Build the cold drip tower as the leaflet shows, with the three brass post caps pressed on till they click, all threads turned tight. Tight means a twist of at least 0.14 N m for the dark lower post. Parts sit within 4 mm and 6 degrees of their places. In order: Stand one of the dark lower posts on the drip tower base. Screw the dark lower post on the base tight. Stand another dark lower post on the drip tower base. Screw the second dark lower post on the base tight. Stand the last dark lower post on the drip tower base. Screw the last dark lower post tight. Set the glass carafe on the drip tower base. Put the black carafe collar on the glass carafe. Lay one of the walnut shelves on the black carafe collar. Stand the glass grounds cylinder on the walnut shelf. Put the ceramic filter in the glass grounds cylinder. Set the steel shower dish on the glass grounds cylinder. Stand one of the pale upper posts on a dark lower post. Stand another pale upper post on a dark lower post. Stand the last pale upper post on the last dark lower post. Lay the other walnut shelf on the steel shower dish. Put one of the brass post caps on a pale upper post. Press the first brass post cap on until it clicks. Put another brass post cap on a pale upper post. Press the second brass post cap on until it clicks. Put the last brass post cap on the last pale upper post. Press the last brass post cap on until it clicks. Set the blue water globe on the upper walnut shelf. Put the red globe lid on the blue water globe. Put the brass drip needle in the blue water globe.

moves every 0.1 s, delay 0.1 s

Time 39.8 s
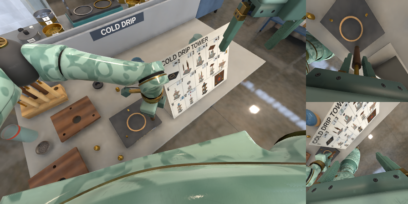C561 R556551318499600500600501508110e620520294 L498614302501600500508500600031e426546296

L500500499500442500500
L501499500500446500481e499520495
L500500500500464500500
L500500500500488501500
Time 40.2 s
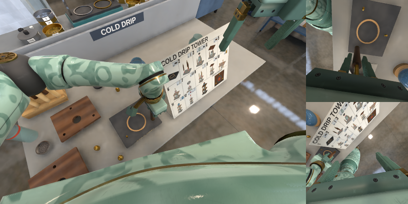C561 R556551318499600500600501508110e620520294 L498615302501600500433501575021e425553295

L500500500500521500500
L500500500501547500500
L500500500501558500500
L499500500500560500500
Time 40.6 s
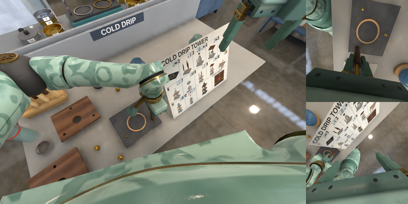C561 R556551318499600500600501508110e620520295 L498615302501600501467500594021e426548296

L499500500501560500500e503483503
L499500500501560500500
L499500500501560500500
L499500501501559500500
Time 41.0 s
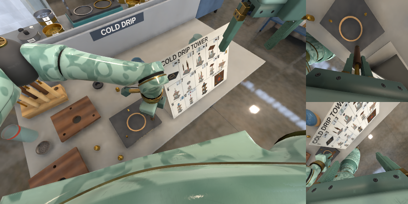C561 R556551318499600500600501508110e620520295 L498615302502600500553499585021e427540297

L499500501501559500500
L499500501501560500500e507485502
L499500501501560500500
L499500501502559500500
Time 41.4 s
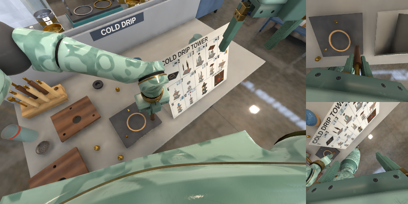C561 R556551318499600500600501508110e620520295 L498614302501600498599499512021e430533298

L500500501502559500500
L500500501501555500500
L500500501501535500500
L500500501501513499500
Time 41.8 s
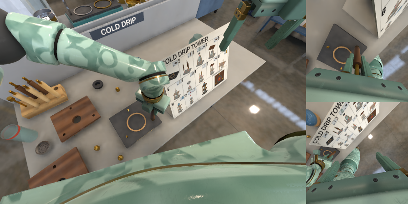C561 R556551318499600500600501508110e620520295 L498615302500600499577500436021e433527298

hold
hold
L500500501500499500510
L500500501500494500500
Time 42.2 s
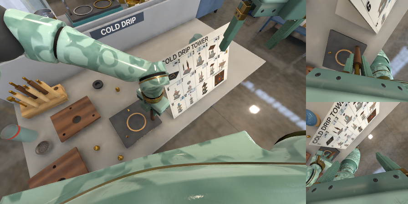C561 R556551318499600500600501508110e620520295 L498614302500600499573500432021e433527298

L500500501501473499500e494509500
L500500500501452499500
L499500499500443500500
L500499499499442500500
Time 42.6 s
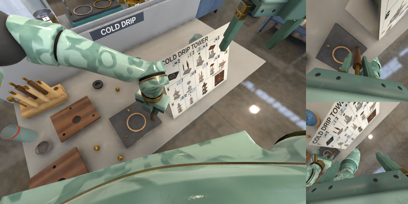C561 R556551318499600500600501508110e620520294 L498615302501600500597499474031e431531298

L500499499500442500500
L500500499500442500500e492517498
L500500499500441500500
L500500499500441500500
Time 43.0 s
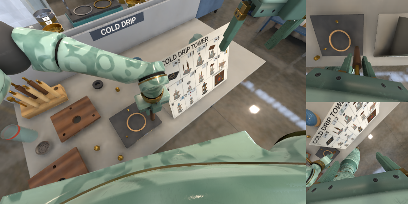C561 R556551318499600500600501508110e620520294 L498615302501600500582499557031e428539297

L500500500500442500500
L500500500500442500500
L500500499500441500500e496520497
L500500499500442500500
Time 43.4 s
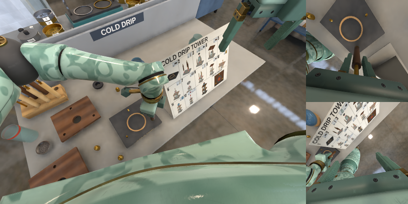C561 R556551318499600500600501508110e620520294 L498615302501600500508500600031e426546296

L500500500500442500500
L501499500500445500481
L501499499500464501500
L500500500500489501500
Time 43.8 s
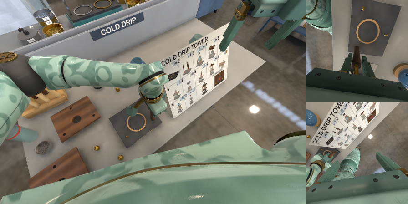C561 R556551318499600500600501508110e620520294 L498615302501600501433500574021e426552295

L500500500500521500500e500496501
L500500500500546500500
L500500500500557500500
L500500500501560500500
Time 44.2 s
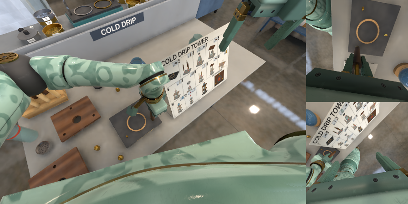C561 R556551318499600500600501508110e620520295 L498615302501600500467500594021e426547296

L499500500501560500500
L499500500501560500500e504483503
L499500500501559500500
L499500500501559500500
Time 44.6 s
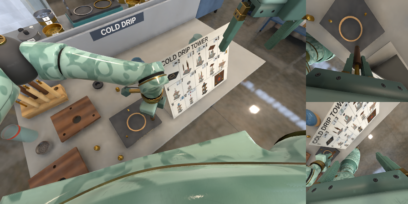C561 R556551318499600500600501508110e620520295 L498615302502600500553499585021e428539297

L499500500501560500500
L499500500501560500500
L500500501501559500500e507487501
L500500501501559500500
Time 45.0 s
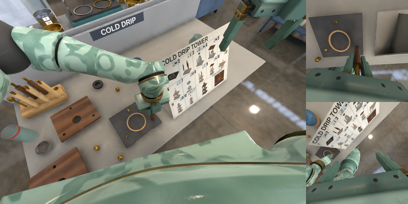C561 R556551318499600500600501508110e620520295 L498615302501600499599499512021e430532298

L500500501501560500500
L500500501501555500500
L499500501501535499500
L500500501501513499500
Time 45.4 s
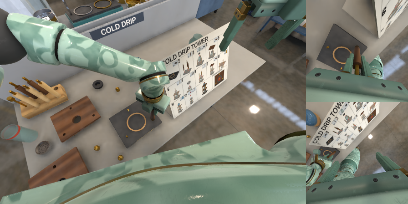C561 R556551318499600500600501508110e620520295 L498615302500600499577499436021e433527298

hold
hold
L500499501501499499510
L500499501501494499500
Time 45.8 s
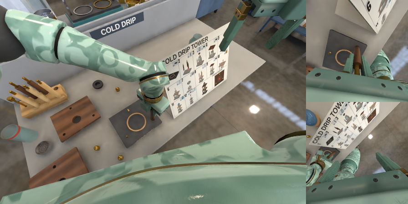C561 R556551318499600500600501508110e620520294 L498615302500600499574499432021e433527298

L500500501501474500500
L500500500500452500500e492513500
L500500500500442499500
L500499500501441499500
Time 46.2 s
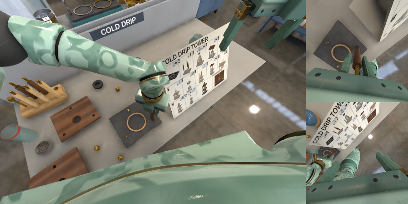C561 R556551318499600500600501508110e620520294 L498615302501600499599499485031e431532298

L500499499500441500500
L500500498500442500500
L500500499500442500500e494518498
L500500499500441500500
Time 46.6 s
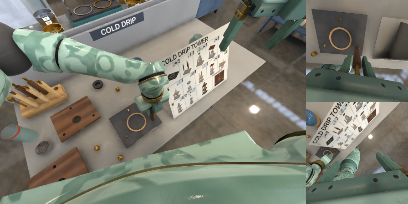C561 R556551318499600500600501508110e620520294 L498615302501600500575499566031e428538298

L500500500500441500500
L500500500500442500500
L500500499500442500500
L500499499500441500500e496520496
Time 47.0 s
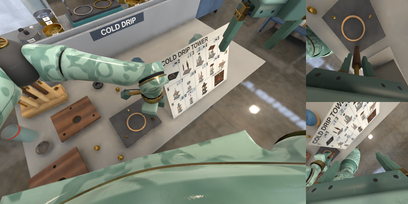C561 R556551318499600500600501508110e620520294 L498615302501600500497500600031e426545296

L500499499500441500500
L500500500500446500481
L500500500500465500500
L500500500500489501500
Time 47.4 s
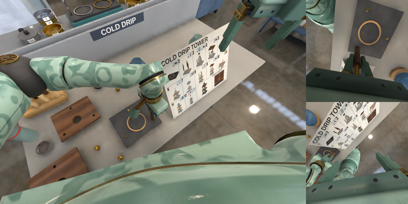C561 R556551318499600500600501508110e620520295 L498615302501600501431500572021e425552295

L500500500500520500500
L500500500500546500500
L500500500501558500500e502483504
L500500500501560500500
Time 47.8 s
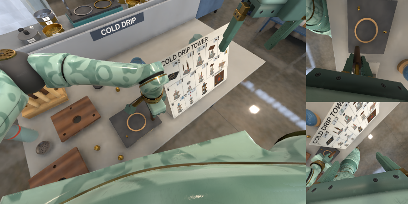C561 R556551318499600500600501508110e620520295 L498615302501600500478500597021e426547296

L500500500501560500500
L500500500501560500500
L500500500501560500500
L500500500501560500500e505485502
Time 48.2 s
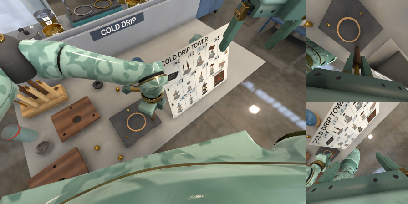C561 R556551318499600500600501508110e620520295 L498615302502600500562499579021e428539298

L500500500501560500500
L499500500501559500500
L500500500501559500500
L500500500501559500500
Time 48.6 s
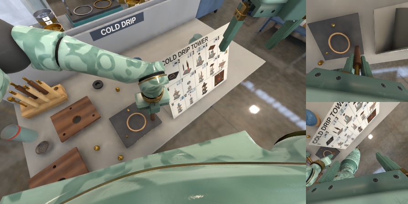C561 R556551318499600500600501508110e620520294 L498615302501600499600499501021e431532298

L500500500501560500500
L500500501501556499500e504490500
L499500501501535499500
hold
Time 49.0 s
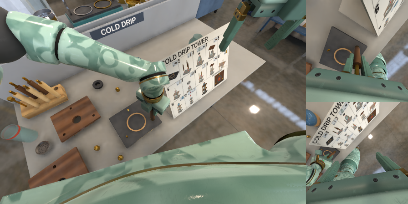C561 R556551318499600500600501508110e620520295 L498615302500600499574499433021e433527298

hold
hold
L500500500501498499510
L500500500501494499500
L499500500500474500500
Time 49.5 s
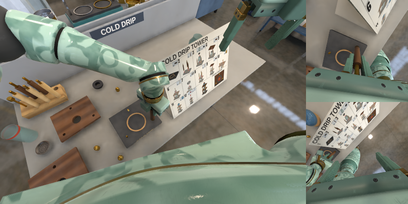C561 R556551318499600500600501508110e620520294 L498615302500600500575500433031e433528298

L500499500500453500500
L500500500500443500500
L500500499500441500500e492516499
L500500499500441500500
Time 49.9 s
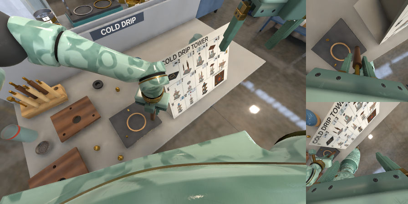C561 R556551318499600500600501508110e620520294 L498615302500600499600500495031e431533298

L500499500501442500500
L500500499500442500500
L500500499500441500500
L500500499500441500500e494520498
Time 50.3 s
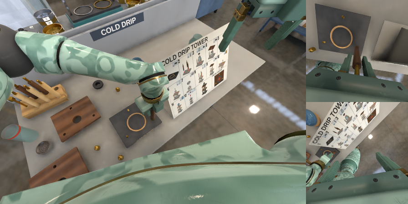C561 R556552318499600500600501508110e620520294 L497616302501600499568500574031e428539297

L500500499500442500500
L500500500500442500500
L500499500500441500500
L500499499500441500500
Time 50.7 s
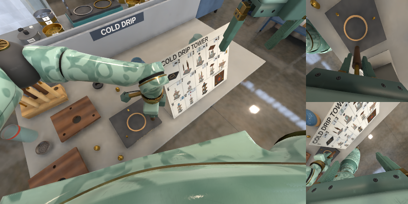C561 R556551318499600500600501508110e620520294 L498615302501600500487500599031e426547296

L500500499500446500481e499521495
L501500500500465501500
L500500500501489501500
L500500500501520500500
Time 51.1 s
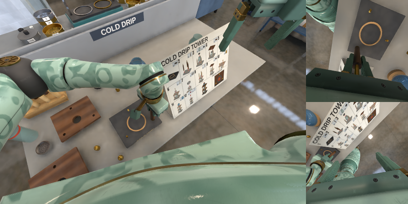C561 R556551318499600500600501508110e620520295 L498615302501600500430500571021e426553295

L500500500500546500500
L500500500500558500500
L500500500501560500500
L500500500501560500500
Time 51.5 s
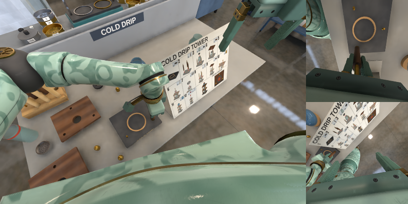C561 R556551318499600500600501508110e620520295 L498615302501600500489500599021e427545297

L500500500500559500500e504484503
L500500500501560500500
L500500500501560500500
L500500500501560500500
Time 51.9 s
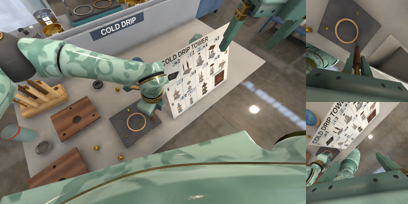C561 R556551318499600500600501508110e620520294 L498615302501600499570499571021e429537298

L500500500501559500500
L500500500501559500500e505487500
L500500500501560500500
L500500500501560500500
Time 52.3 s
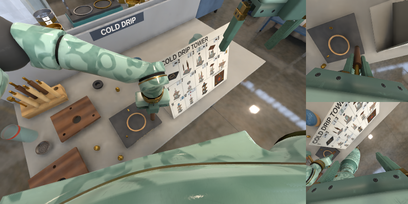C561 R556551318499600500600501508110e620520294 L498616302501600499600499491021e432531298

L499500500501556499500
L499500500501535499500
hold
hold
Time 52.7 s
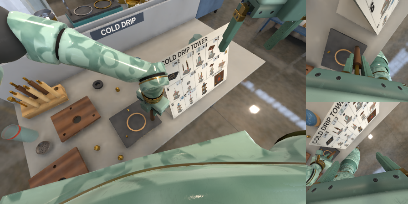C561 R556552318499600500600501508110e620520295 L498616302500600499574499432021e433528298

hold
L500500500500500500500
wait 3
L500500500500500500500
hold
hold
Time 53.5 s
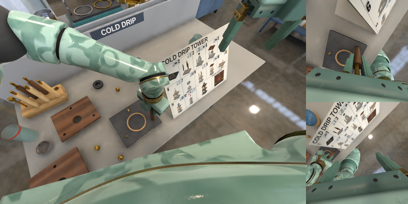C561 R556552318499600500600501508110e620520295 L498616302500600499573499432021e434528298

hold
L499500500500498500510
L499500500500493500500
L500499500500474500500
L500499499501453500500
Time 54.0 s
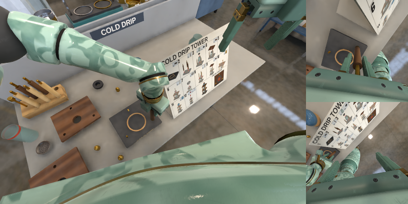C561 R556552318499600500600501508110e620520294 L498616302500600499584499445031e433528298

L500500499501443500500
L500500499500442500500
L500500500500442499500
L500500500500441500500e491517499
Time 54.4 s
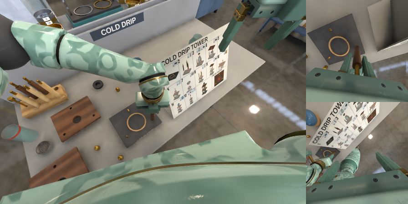C561 R556552318499600500600501508110e620520294 L498616302501600500596499528031e430533298

L500499499500441500500
L500500499500442500500
L500500499500442500500
L500500500500441500500
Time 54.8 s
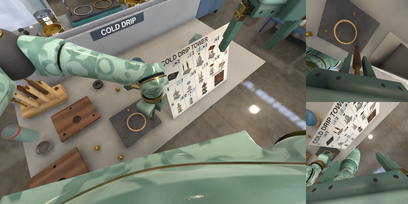C561 R556551318499600500600501508110e620520294 L498616302501600500540500592031e428540297

L500499500500441500500e495520497
L500500499500442500500
L500500499500442500500
L500500499500445500481
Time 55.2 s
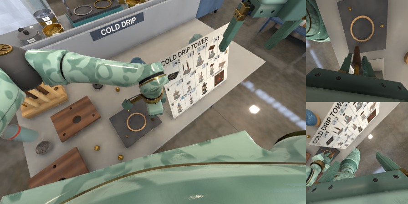C561 R556551318499600500600501508110e620520294 L498615302501600500455500589031e426548296

L500500499500464500500
L500500500501489501500
L500500500500521500500
L500500500500546500500
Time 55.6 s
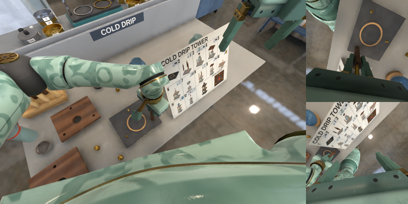C561 R556551318499600500600501508110e620520295 L498615302501600501440500580021e426550296

L500500500501558500500e503483503
L500500500501560500500
L500500500500559500500
L500500500501559500500
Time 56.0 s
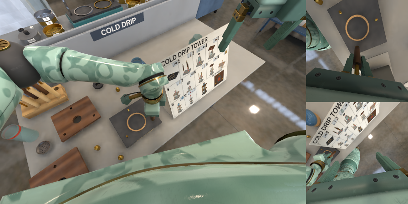C561 R556552319500600500600500508110e620521295 L498616302502600500522500598021e427542297

L500500500501560500500
L500500500501560500500e506485502
L500500500501559500500
L500500500501559500500
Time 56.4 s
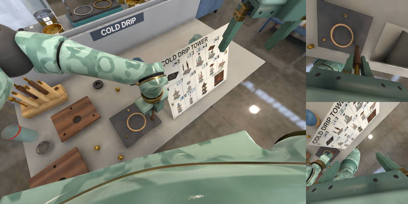C561 R556552318499600500600501508110e620520294 L498616302501600499590499544021e430535298

L500500500501560500500
L500500500501560500500
L500500500501559500500
L500500500501555499500e504491500
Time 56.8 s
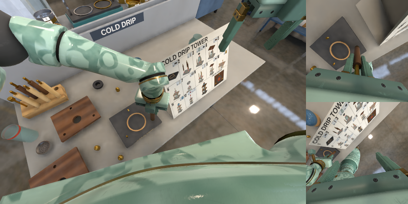C561 R556552318499600500600501508110e620520295 L498616302500600499591499458021e433528298

L499500501501535499500
L499500500501513499500
hold
hold
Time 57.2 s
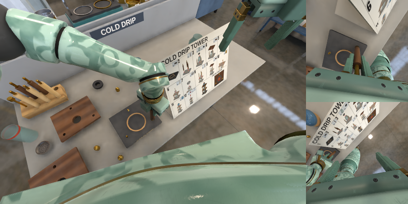C561 R556551318499600500600501508110e620520294 L498616302500600499573500432021e434527298

L500500500500498500510
L500500500500493500500
L500499500501474499500
L500499500501454499500
